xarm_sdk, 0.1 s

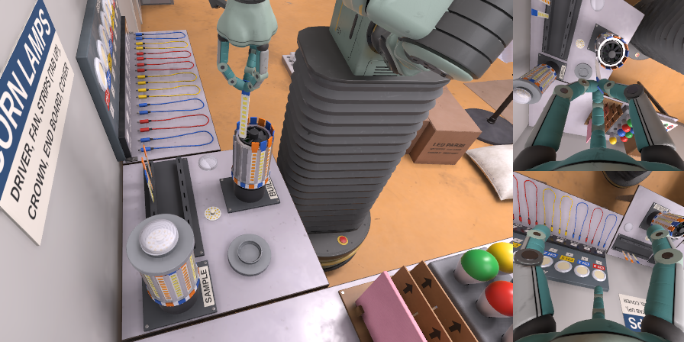R 521 -22 1239, 0 0 -100, 0 100 0, 142, tips 0 -82 147, 71 41 147, -71 41 147. L 406 335 1141, -1 -4 -100, -43 -90 5, 0, tips 0 8 146, 6 -5 144, -6 -4 145. Base. Camera 450 822 1449, -11 -66 -75, -99 9 7
right.set_servo_cartesian([521.0, -22.0, 1239.2, -180.0, -0.1, 180.0])
right.set_gripper_position(850)
right.move_thumb(0.0, -81.8, 146.7)
right.move_index(70.7, 40.8, 146.7)
right.move_middle(-70.7, 40.8, 146.7)
left.set_servo_cartesian([405.9, 334.9, 1141.1, 177.4, -0.4, -25.2])
left.set_gripper_position(0)
left.move_thumb(0.0, 8.2, 146.3)
left.move_index(5.8, -5.0, 144.4)
left.move_middle(-5.6, -4.5, 144.9)
base.move(0.0, 0.0, 0.0)

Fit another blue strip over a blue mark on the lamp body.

right.set_servo_cartesian([521.4, -21.8, 1239.1, -180.0, -0.1, 180.0])
left.set_servo_cartesian([398.1, 339.5, 1139.6, 177.4, 0.1, -28.2])
left.move_thumb(1.0, -2.8, 140.3)
left.move_index(-3.2, 2.0, 138.4)
left.move_middle(-0.6, 5.5, 139.9)
base.move(0.1, 0.1, 0.0)
